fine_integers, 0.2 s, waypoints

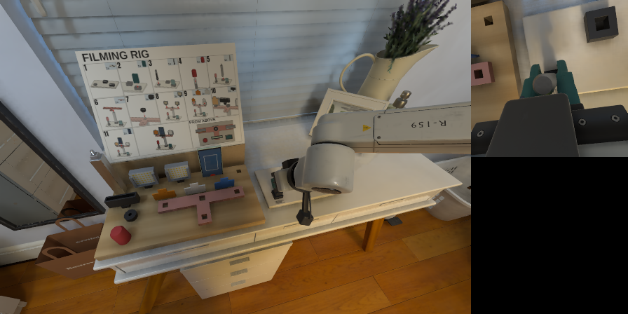R 859 93 834, 53 17 -83, 29 -96 -1, 21. Base. Head 4 44. Camera 524 200 1254, 71 5 -70, 7 -100 0
85865,9349,83398,-28862,-4179,-8721,2124,0,0,0,667,7719

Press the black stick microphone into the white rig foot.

85875,9348,82465,-28859,-4179,-8726,50,-4,3,0,678,7725
